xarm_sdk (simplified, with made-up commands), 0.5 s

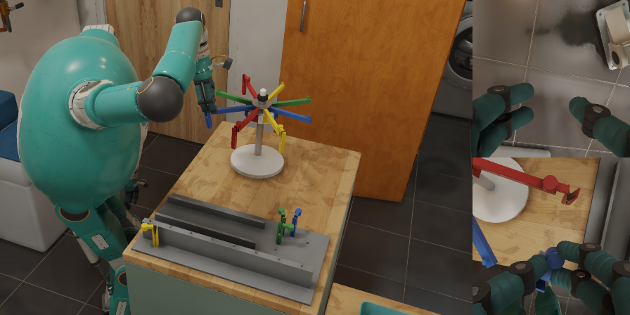R 324 -232 1166, 23 -10 -97, -31 -95 2, 2, tips 0 -10 144, 12 12 147, -12 5 145. L 67 331 372, -7 -6 -100, -36 -93 9, 30, tips 0 24 146, 12 -23 147, -12 -23 147. Base. Camera 132 -1375 1829, 19 79 -58, 98 -20 5
right.set_servo_cartesian([324.4, -231.7, 1166.4, 178.7, -14.1, -17.6])
right.set_gripper_position(11)
right.move_thumb(0.0, -10.1, 144.1)
right.move_index(11.5, 12.5, 146.7)
right.move_middle(-11.5, 4.9, 145.0)
left.set_servo_cartesian([66.6, 331.1, 372.1, 175.1, 2.6, -21.5])
left.set_gripper_position(200)
left.move_thumb(0.0, 24.0, 145.8)
left.move_index(11.5, -22.7, 146.7)
left.move_middle(-11.5, -22.7, 146.7)
base.move(0.0, 0.0, 0.0)

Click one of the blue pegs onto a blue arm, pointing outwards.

right.set_servo_cartesian([339.6, -169.1, 1177.0, 175.4, -8.6, 31.3])
right.set_gripper_position(0)
right.move_thumb(0.0, 18.0, 127.0)
right.move_index(11.5, -17.4, 129.8)
right.move_middle(-11.5, -14.5, 133.6)
left.set_servo_cartesian([66.6, 331.3, 372.1, 175.1, 2.6, -21.5])
left.set_gripper_position(205)
left.move_index(11.5, -22.6, 147.0)
left.move_middle(-11.5, -22.6, 147.0)
